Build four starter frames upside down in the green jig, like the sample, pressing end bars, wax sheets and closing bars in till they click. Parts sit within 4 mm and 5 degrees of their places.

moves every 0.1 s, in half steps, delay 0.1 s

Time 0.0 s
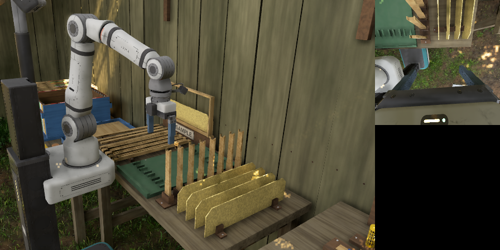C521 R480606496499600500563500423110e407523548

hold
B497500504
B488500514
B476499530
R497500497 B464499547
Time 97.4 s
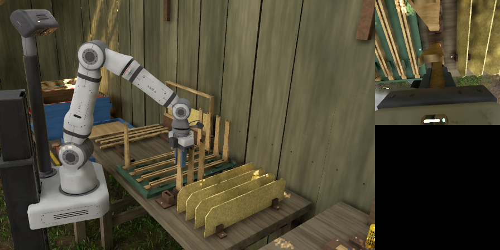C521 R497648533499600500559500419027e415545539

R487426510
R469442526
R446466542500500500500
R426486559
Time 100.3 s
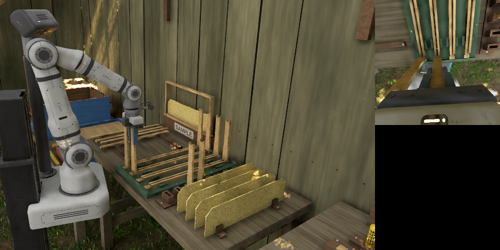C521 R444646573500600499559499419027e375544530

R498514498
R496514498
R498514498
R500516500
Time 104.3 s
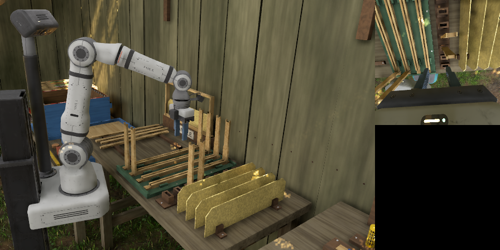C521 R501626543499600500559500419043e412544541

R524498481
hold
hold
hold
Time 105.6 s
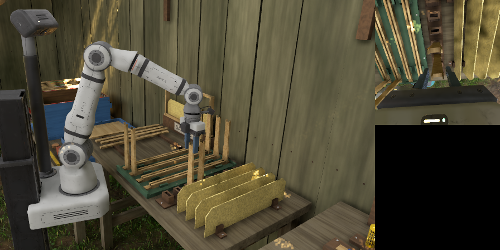C521 R508644542500600500559500419043e424547541

R500546500
R500526500
hold
hold
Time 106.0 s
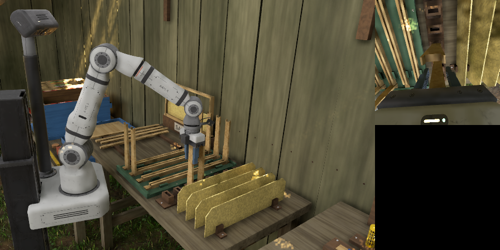C521 R508651542500600500559500419043e427548541

R500498500500500500460
R500498500500500500460
R500500500500500500460
R498500500500500500467
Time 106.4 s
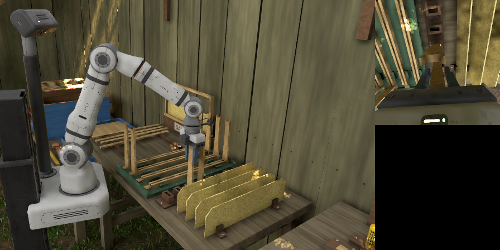C521 R508651542500600500559500419028e427548541

hold
R500500500
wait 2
R500478500
R498454500
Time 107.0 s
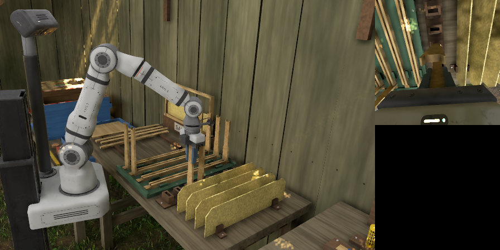C521 R508651542500600500559500419027e426548541

R494430501
R482426504
R459442515
R432466524
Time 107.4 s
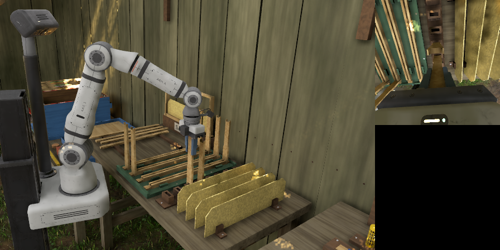C521 R506638542500600500559500419027e418545541

R409488532
R395496536
R390500539
R390502539
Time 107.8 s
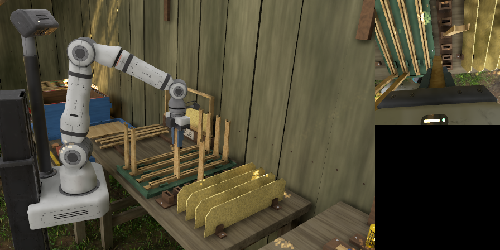C521 R488635549500600499559499419027e399542542

R392502538
R391502536
R397506532
R406514525
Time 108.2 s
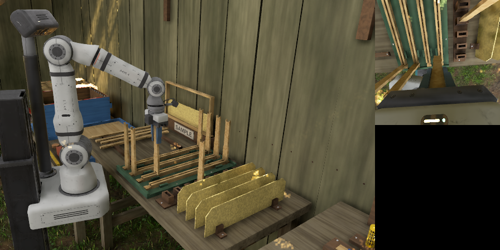C521 R466636556501600499559499419027e379543538

R433524512
R458528501
R481520496
R494508497
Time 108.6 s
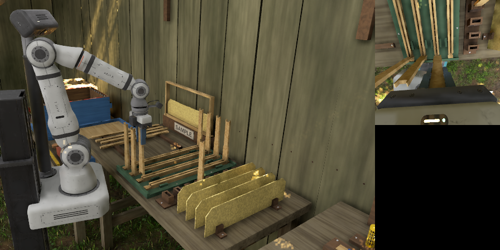C521 R454640558500600499559499419027e372544535

hold
hold
hold
R500508500
R500520500
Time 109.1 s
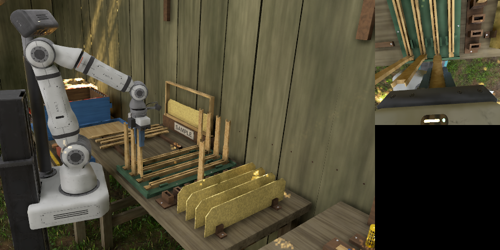C521 R453641558500600500559500419027e372544535

R502524500
R504518502
R506510503
R507506505
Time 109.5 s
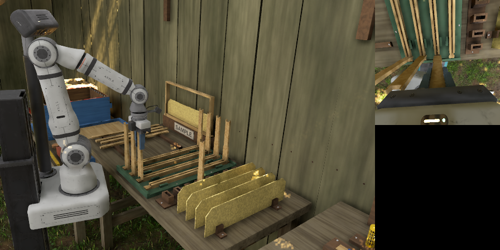C521 R454645558500600499559500419027e375543536

R507508505
R502512502
R500514500
R498514498
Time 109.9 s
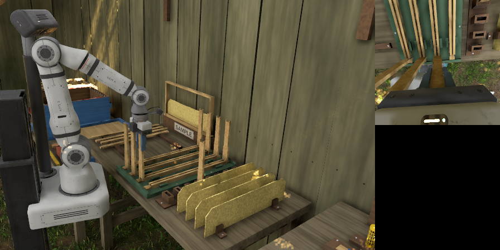C521 R455647558500600500559500419027e377543537

R498514498
R498514498
R498516498
R498518498
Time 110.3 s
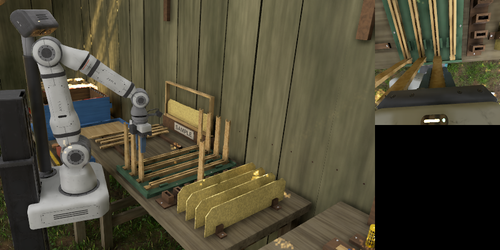C521 R455648558500600500559500419027e377543537

R498520498
hold
R498522498
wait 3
R498512498500500500516
R498504498
hold
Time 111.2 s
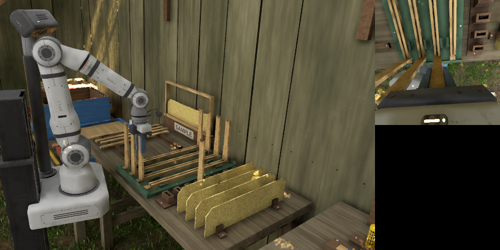C521 R454649558500600500559500419037e377543537

R500500500
hold
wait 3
R500478500
R504452504
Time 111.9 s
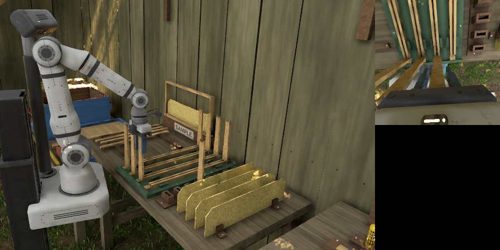C521 R454646558500600500559500419043e376543536

R522428516
R541420528
R565426527
R580442515
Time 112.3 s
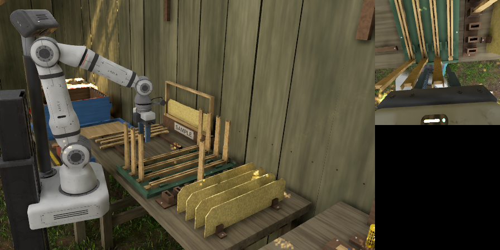C521 R464631563500600500559499419043e378543536

R596466493
R606484476
R611494465
R613494463
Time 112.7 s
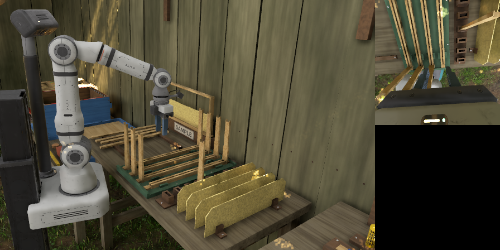C521 R482627559500600500559500419043e395542541

R613496463
R611496463
R609496464
R601496465
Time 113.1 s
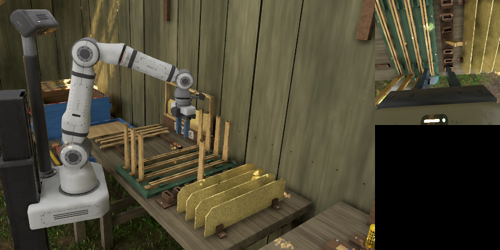C521 R504626552499600500559500419043e415544543

R581496473
R556498482
R529498491
hold
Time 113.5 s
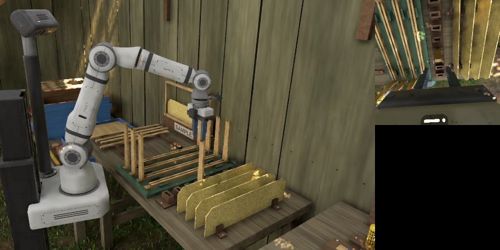C521 R516626547500600500559500419043e426548543

hold
hold
hold
R507516505
R511536509
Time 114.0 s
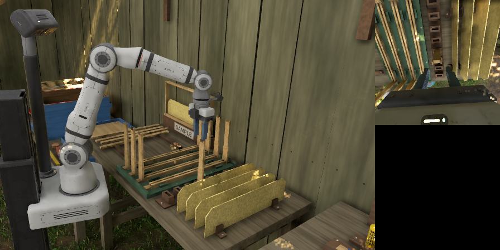C521 R517626547500600500559500419043e426548543

R515560512
R513574511
R509580507
R504580502
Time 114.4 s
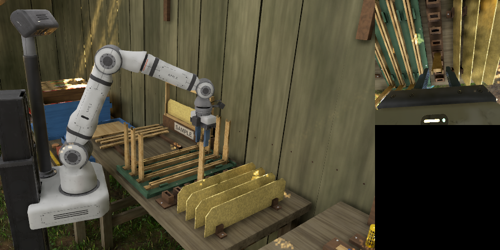C521 R519638550500600500559500419043e432550544

R502564500
R500546500
R498524500
hold
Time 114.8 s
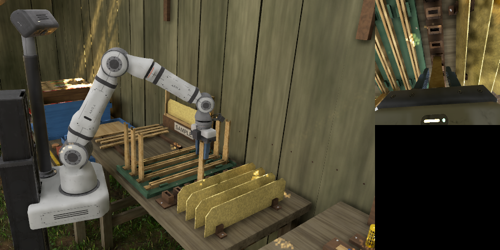C521 R520650550500600500559500419043e436552544

hold
R500500500500500500460
R500500500500500500460
R500500500500500500460
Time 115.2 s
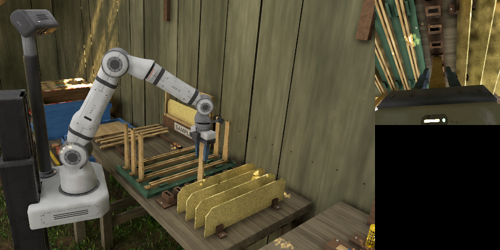C521 R520651550500600500559500419037e436552544

R500498500500500500463
hold
hold
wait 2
R500478500
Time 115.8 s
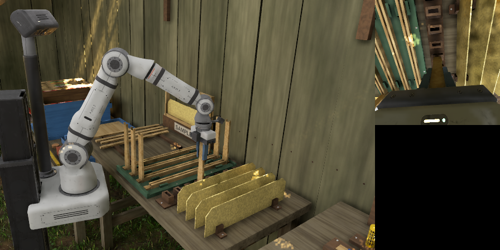C521 R520651550500600500559500419027e436552544

R500456498
R494432499
R484426498
R459440497
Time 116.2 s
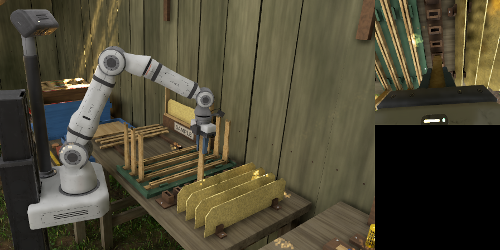C521 R518639550500600500559500419027e431550544

R433464495
R409486492
R394496492
R386500491
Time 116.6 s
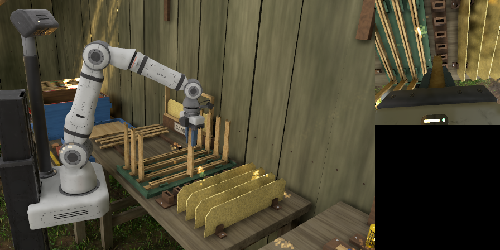C521 R502635548500600500559500419027e415544542

R386500491
R386500491
R388502490
R394508488
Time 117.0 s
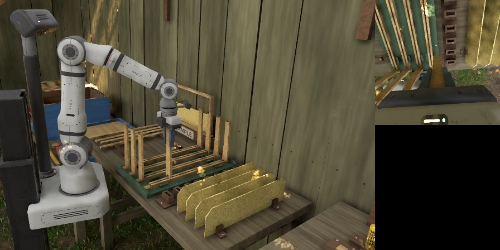C521 R479635546501600500559500419027e393542541

R404514487
R430524486
R458526489
R483520492
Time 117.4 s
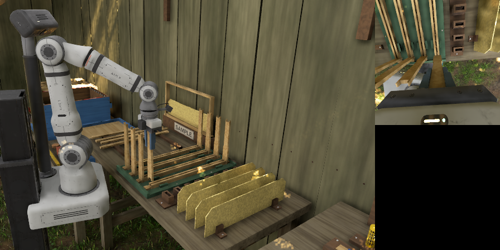C521 R464639544500600500559500419027e380543540

hold
hold
R500500500
hold
hold
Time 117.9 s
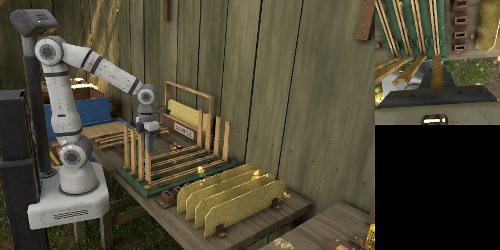C521 R463640543500600500559500419027e379543540

hold
R500506500
R500520500
R502526500
R506520501
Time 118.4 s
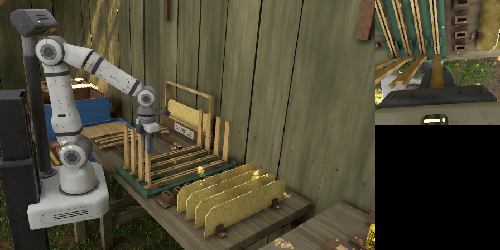C521 R464644543500600500559500419027e381542540

R506510503
R507506505
R505506506
R502510502
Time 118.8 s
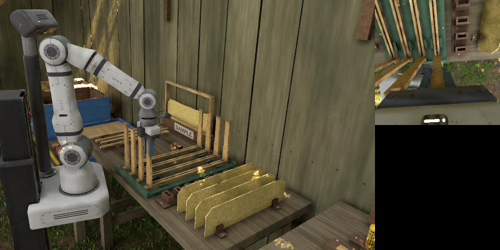C521 R465645544500600500559500419027e384542540

R500514500
R498516498
R498514498
R498514498
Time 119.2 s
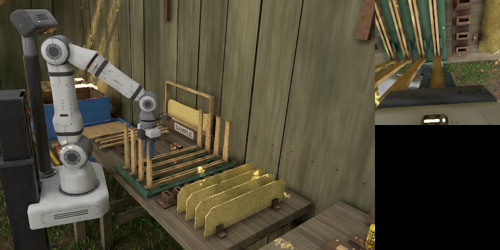C521 R465648544500600500559500419027e385542541

R500516498
R500518498
R500520500
hold
R500522500
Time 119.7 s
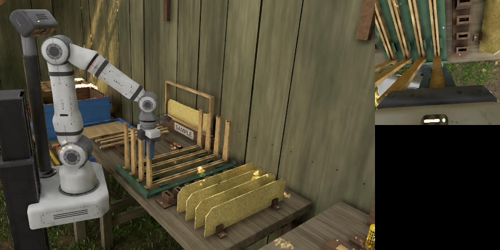C521 R465648544500600500559500419027e385542541

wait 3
R500512498500500500516
R498504498
R498502500
R500500500
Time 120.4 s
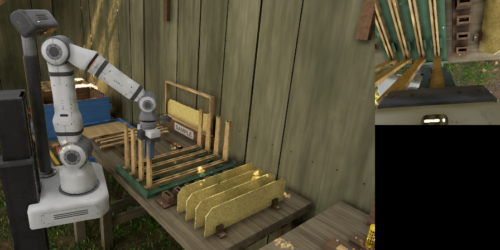C521 R464649544500600500559500419034e385542541

hold
hold
hold
hold
R500478500
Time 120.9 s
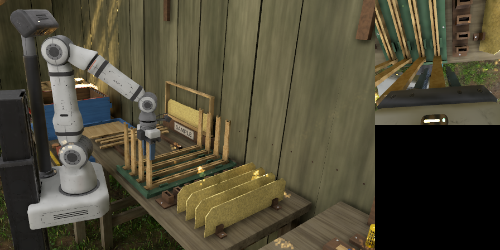C521 R464648544500600500559500419043e385542541

R504454504
R520430514
R539424528500500500482
R563432539
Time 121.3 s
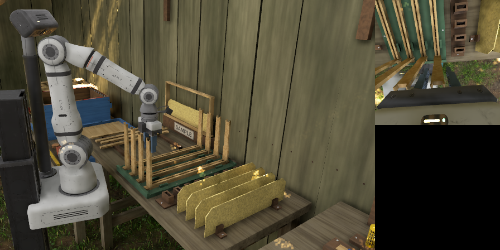C521 R468636547500600500559500419042e383542540

R578452546
R592482546
R600508545
R602524545500500500500
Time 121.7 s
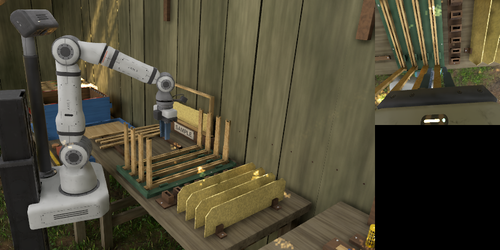C521 R485631555500600499559500419025e399542542

R604526545
R603526543
R603526543
R599526541
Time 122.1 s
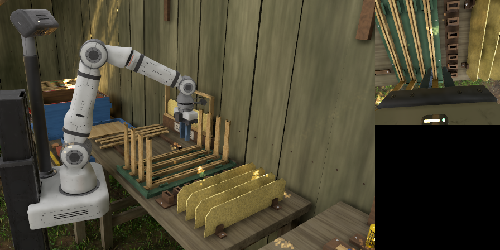C521 R506636564499600499559500419025e421546547

R593524538
R572518530
R551512522
R525506511
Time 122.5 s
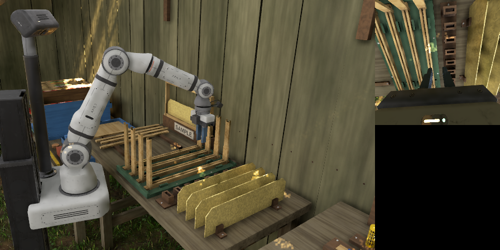C521 R521640571500600499559500419025e436552551

R510502503
hold
hold
hold
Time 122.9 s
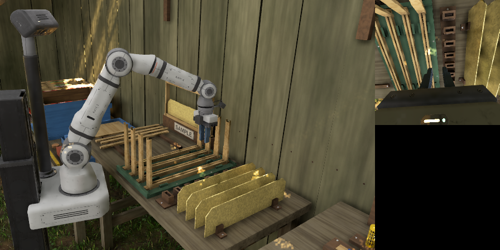C521 R523640571500600499559500419025e437553551

R508506483
R518512462
R529522434
R535526420
R540530409
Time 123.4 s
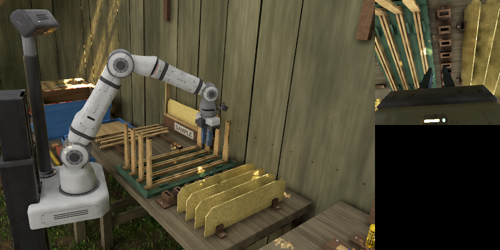C521 R527643562500600500559500419025e441555548

R544530405
R542534405
R540536409
R530550430
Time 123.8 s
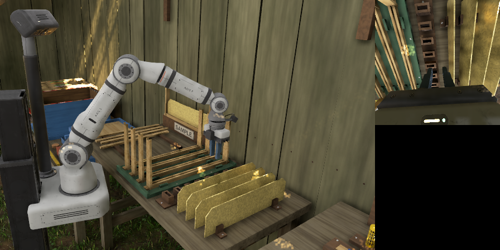C521 R535650544500600500559500419025e449560541

R523564453
R509578477
R503586492
R500588500
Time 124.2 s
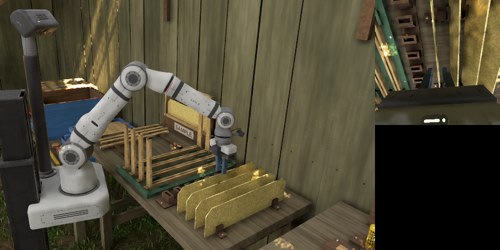C521 R539665535500600500559500419025e456565538

R500584502
R500570500
R500550500
R500526500
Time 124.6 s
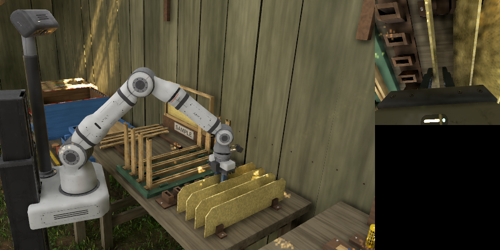C521 R539679535500600500559500419025e462570538

hold
R498500500
R498498500500500500476
hold
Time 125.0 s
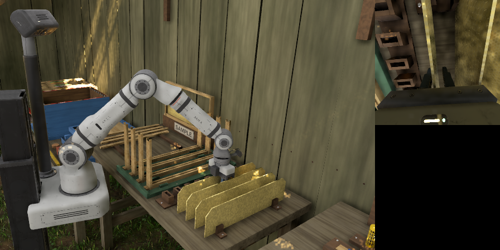C521 R539681535500600500559500419025e462570538

hold
R500500500
hold
hold
